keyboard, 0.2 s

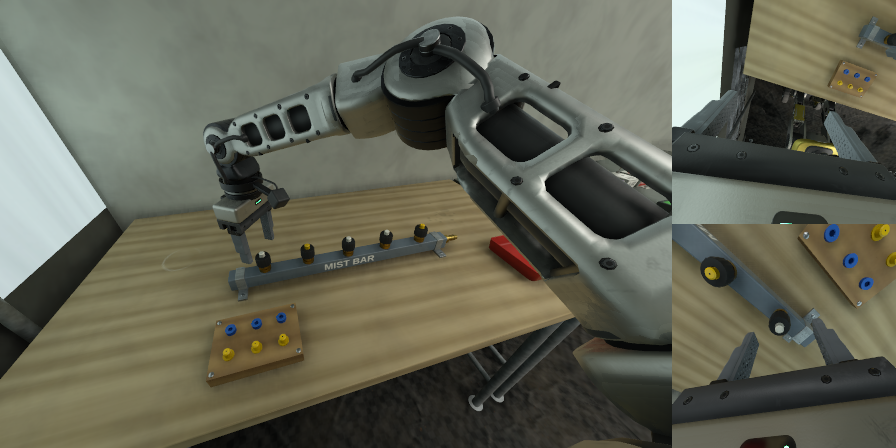R -162 300 359, 0 100 0, -32 0 -95, 68. L -398 43 128, 0 100 0, 94 0 35, 110. Base. Head -20 34. Camera 416, 0 57 82, 100 0 0

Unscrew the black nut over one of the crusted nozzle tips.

R> a1 f19 w5 x21
